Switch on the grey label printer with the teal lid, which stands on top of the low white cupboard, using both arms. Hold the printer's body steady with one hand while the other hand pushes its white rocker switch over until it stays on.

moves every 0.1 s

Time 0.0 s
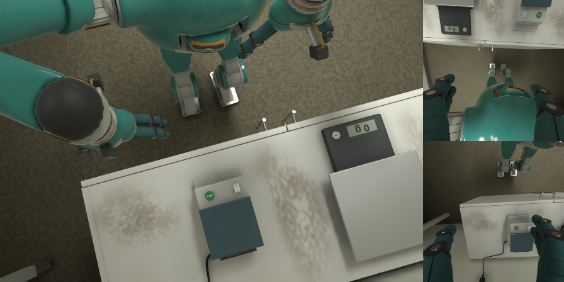C582 R461653271500600499596500527126t500425646i512574647m488574647e396614303 L532644313500600501404501474126t500575645i512426647m488426647e600607337

hold
Rt500498499i500503499m500503499
Rt500490494i500510495m500510495
Rt500481487i500520488m500520488
Rt500477483i500524485m500524485
Rt500482485i500519486m500519486
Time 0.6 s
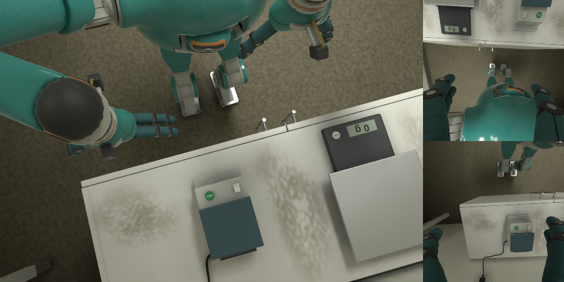C582 R461653271500600499596500527126t500404632i512595634m488595634e396614303 L532644313500600501404501474126t500575645i512426647m488426647e600607337

Rt500490491
hold
hold
hold
R500503500 L500503500e501506495
R500509499i500503498m500503498e502500506 L500508499e502518484
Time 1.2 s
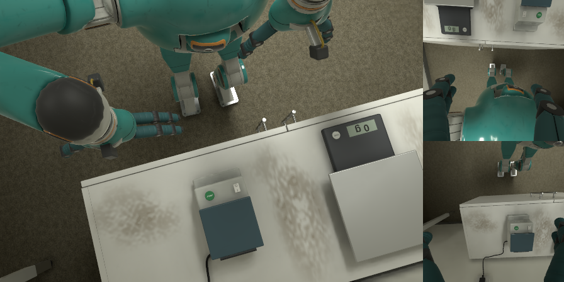C582 R461654271500600499596500527126t500398625i512600630m488600630e395615303 L532644313500600501404500474126t500575645i512426647m488426647e600608336

R500516498501500500500e503503509 L501515498501500500500e502530476
R501520499e503509508 L501521498e501536475
R500525500e502514506 L500525499e501539476
R500525500e501515505 L500525500e500537478
R500520500e501516503 L500520501e499530484
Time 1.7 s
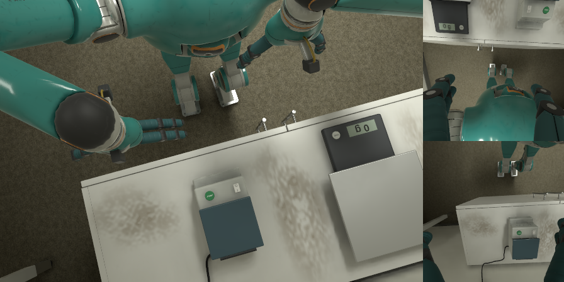C582 R461666270500600500596500527126t500398625i512603628m488603628e396620306 L533656312500600501404501474126t500575645i512426647m488426647e600626323

R500518500e501516503 L500518501e498527487
R500518501e501516503 L500519501e498527487
R500520500e501516503 L499520500e498527487
R500520500e501516503 L500520500e497526488
R500521500e501516503 L500521500e498528487
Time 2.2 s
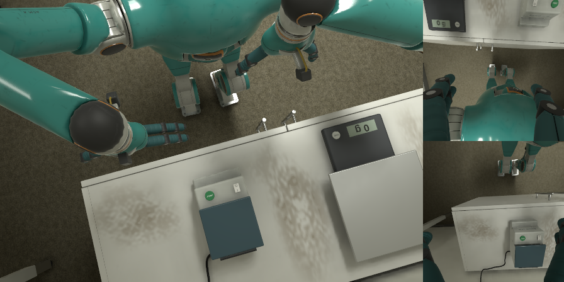C582 R461675270500600500596500527126t500398625i512603628m488603628e397629308 L532665312500600501404501474126t500575645i512426647m488426647e599641316

R500519500e501516503 L500520500e497526488
R500518500e501516504 L500519500e498524490
R500520501e501516505 L500520500e498523492
R500520501e502515506 L500520501e499522493
R500516501e503514507 L500517501e498519495
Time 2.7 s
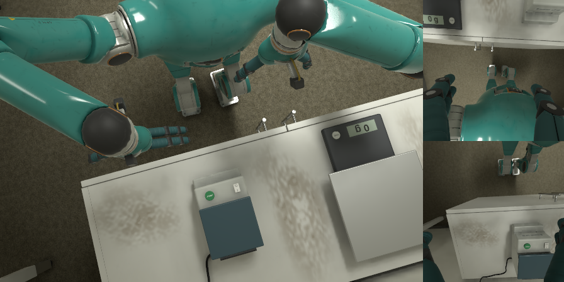C582 R461687270500600500596500527126t500398625i512603628m488603628e398637310 L533677312500600501404501474126t500575645i512426647m488426647e598654311

R500510501e504509509 L499511501e498513497
R500503501499500500500e503501509 L499504501499500500500e498505499
R500500500e502498506 L500500501
R500501500500500500500e500498502 L500500500500500500500
hold
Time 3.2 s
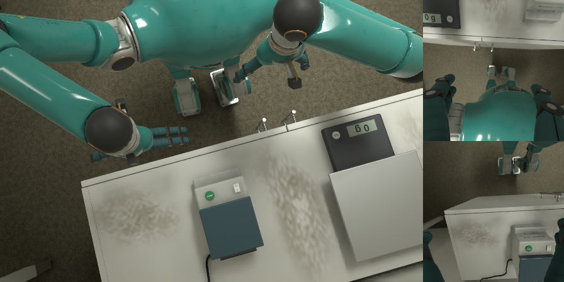C582 R461689271500600499596500527126t500398625i512603628m488603628e399639313 L532680313500600500404500474126t500575645i512426647m488426647e597657310

hold
R502501499499500499500t500505505i500494504m500494504 L503502489498503501500e503504500
R506502498498500498500e498504495 L506504476496506502500e508507502
R510503496497499498500t500505504i500494503m500494503e498506490 L508506462493509504500e513507507
R512503495496499497500i500498501m500498501e498506489 L509507452491512505500e517505511
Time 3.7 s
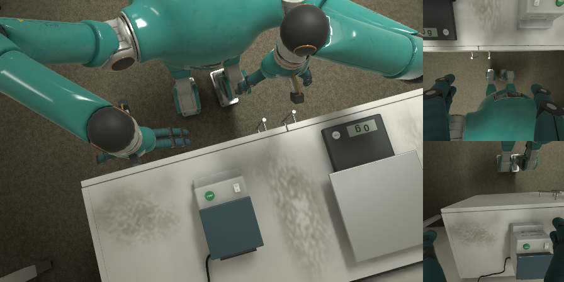C582 R463690270502600496596499528126t500403630i512597632m488597632e399640311 L534681303497600495402496482126t500575645i512426647m488426647e601660312

R515504495495499496500t500507504i500495503m500495503e498506489 L510508447490514505500e516504512
R518505494494499495500t500502501i500498501m500498501e499506489 L509509445490514505500e513510505
R522507492493499494500t500504503i500496503m500496503e500506487 L508510445490514506500e509518497
R525508490491498493500t500498499i500501499m500501499e501506487 L507511446489514506500
R529510489490498492500e505503490 L506513446489514505500
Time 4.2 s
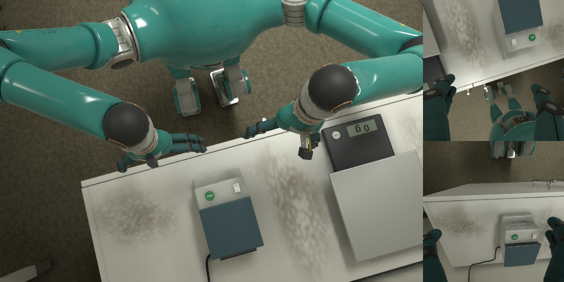C582 R474693265512598484595493530126t500407633i512592635m488592635e399643305 L538686274483597481402485509126t500575645i512426647m488426647e607667312

R533511489489498491500t500498499e509498495 L503515447489514505500
R537514487488498491500e512498492 L500517447489513505500
R539517486488498490500e514499489 L498519448490513506500
R538519487489498490500e516498490 L495520455491512505500
R535518488490498492500e516501486 L493519464492510504500
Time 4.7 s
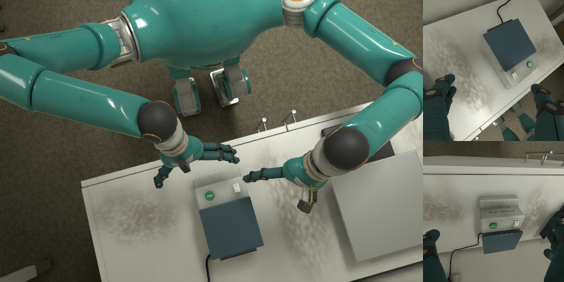C582 R494701258528589465592485536126t500405632i512593634m488593634e406642300 L537696246468590471409479536126t500575645i512426647m488426647e606678306

R527515491492498494500e512507481 L492515475493508503500
R518512494495499496500e507510482 L493512483495505503500
R509507497e503507489 L495507492497503502500
L498502497
R500499500500500499500
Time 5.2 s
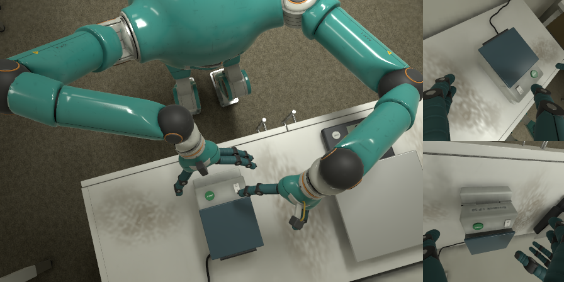C582 R503706255534585459591483539126t500405632i512593634m488593634e410645293 L534701238462587468413479545126t500575645i512426647m488426647e605683304

hold
R500502499t500503503i500495503m500495503 L500502500
R501510496t500511509i500487509m500487509e502504494 L499507500
R502518492t500512509e504508488 L498513501
R503523490499501500500t500514509i500489508m500489508e505511485 L498516500
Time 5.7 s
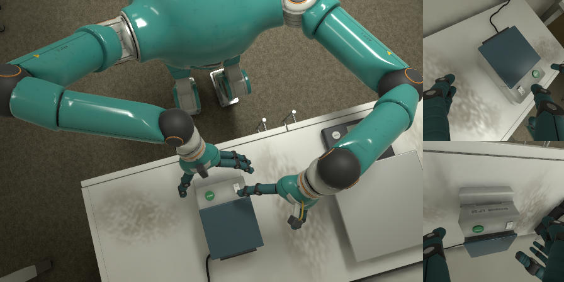C582 R503710253534585459590482539126t500414639i512584640m488584640e411647291 L534704239462587468413479545126t500575645i512426647m488426647e605685304

R503524490t500514506i500489506m500489506e505513484 L498517500500501500500
R503521491t500511504i500488504m500488504e504513486 L498515500
R502517492t500507502i500488502m500488502e503512488 L499512500
R501514493i500497501m500495501e502510490 L499510500
R500512494t500495499i500494503m500494503e502508493 L499507500
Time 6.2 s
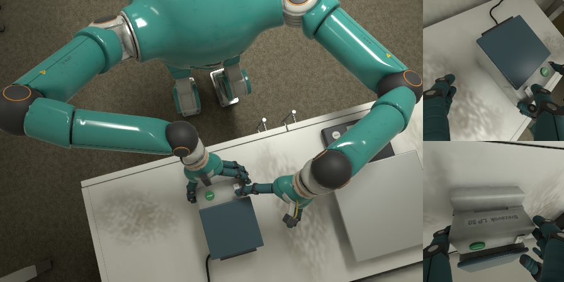C582 R505719249535584458590482539126t500426644i512575644m488575644e412653284 L533711239462587468414479546126t500575645i512426647m488426647e606688304

R499509495t500504502i500487505m500486505e502505496
Rt500513505i500478507m500478507e502502498 L500502499
Rt500518506m500477507
R498505497i500479506
Ri500478506m500477507
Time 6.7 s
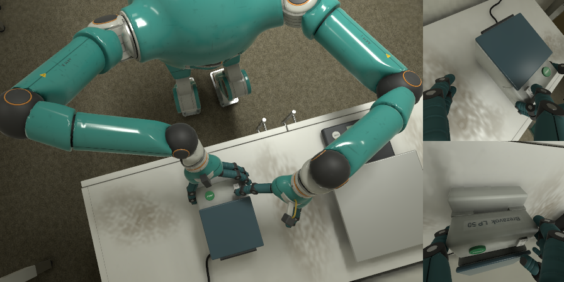C582 R505720249535584458590481539126t500426645i512575645m488576645e412654283 L533712239462586468414479546126t500575645i512426647m488426647e607689304

Rt500513504m500476506
hold
L500501499
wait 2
L500506499
L501511499
L501511499
L500509499
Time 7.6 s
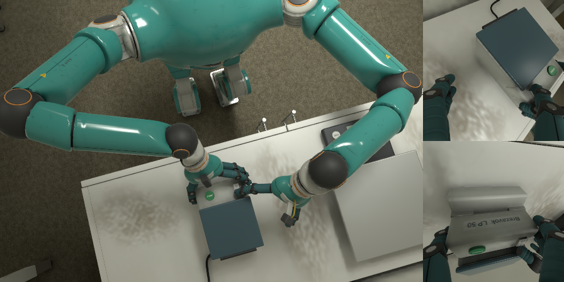C582 R505720249536584458590481539126t500427645i512575645m488575645e412654283 L533715239462587468414479546126t500575645i512426647m488426647e607691304

L500507499
hold
L500499500
L500491500
L499480499t500499501
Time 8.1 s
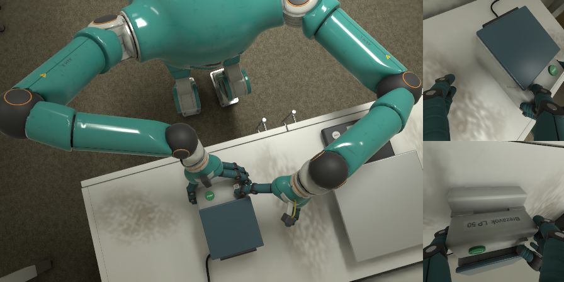C582 R505720249536584458590481539126t500427645i512575645m488575645e412654283 L533715239461586468414478546126t500576645i512426647m488426647e607691304

L499474499t500499500
L500482499
L500493499
hold
Lt500501500
Rt500510504i500484505m500482506 L501499500
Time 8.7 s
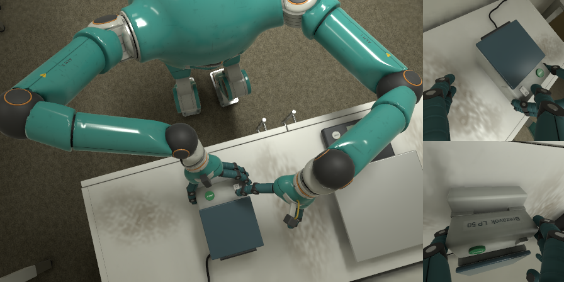C582 R505720249536584458590481539126t500427645i512575645m488575645e412654283 L533707239462587468414479546126t500575645i512426647m488426647e606687303

R498504498t500503501i500495502m500494502 L503493502
R498502499t500499500i500501500m500501500 L506487504
R497495502t500498500i500502500m500501500 L509482506
R496485508t500497500i500502500m500502500 L510479507
R494470516t500496499i500502499m500502500 L510477508
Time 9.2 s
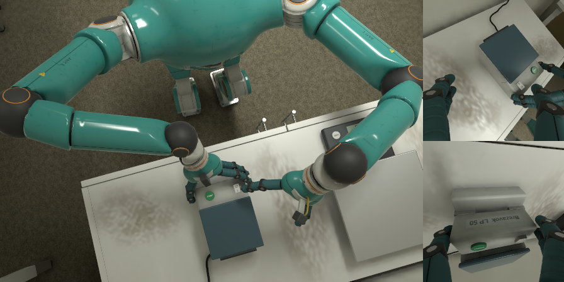C582 R504718250534584458591482538126t500424644i512578644m488578644e411653284 L536700241462586468414479546126t500576645i512426647m488426647e607684306

R493460521t500490494i500508494m500508495 L510478508
R493456523t500486490i500512491m500512491e490492513 L509481506
R493457522t500488492m500510493e491493512 L508484505501500500500
R494464518i500506496e494493511 L505488504
R496473514e497494509 L504491503
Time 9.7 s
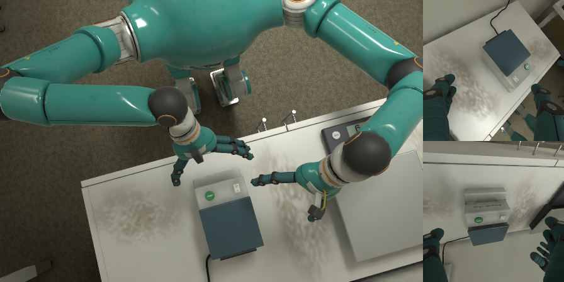C582 R501696261534584458591482538126t500409635i512590636m488590636e406649291 L541690244462587468414479546126t500576645i512426647m488426647e608679308

R498485508e499497504 L503495502
hold
hold
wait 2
R500500500
L499500500
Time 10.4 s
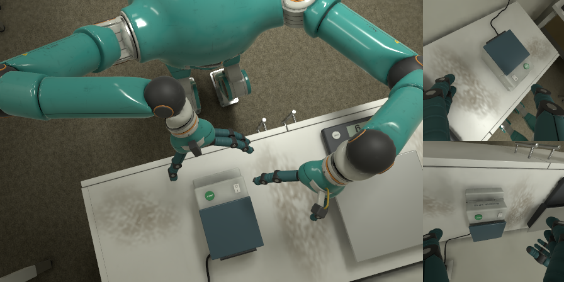C582 R500692263534584458591482538126t500408634i512591636m488591636e406648292 L542689245462587468414479546126t500576645i512426647m488426647e608678308

hold
hold
hold
hold
hold
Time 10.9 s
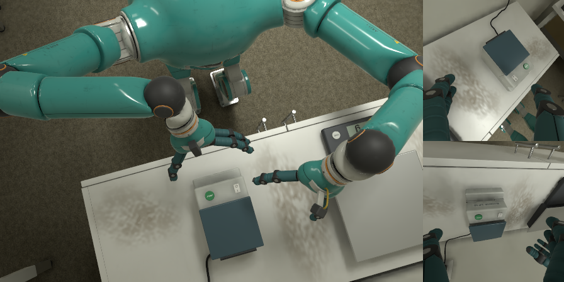C582 R500692263534584458591482538126t500408634i512591636m488591636e406648292 L541689245462587468414479546126t500576645i512426647m488426647e608678308

hold
hold
hold
hold
hold
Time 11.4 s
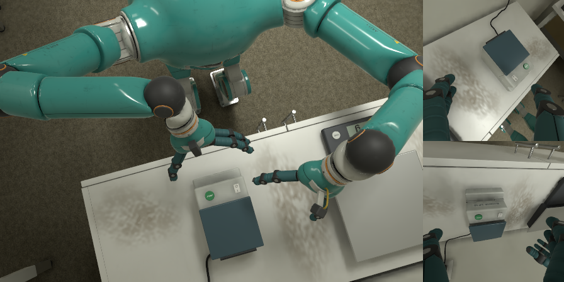C582 R500692263534584458591482538126t500408634i512591636m488591636e406648292 L541689245462587468414479546126t500576645i512426647m488426647e608678308

done
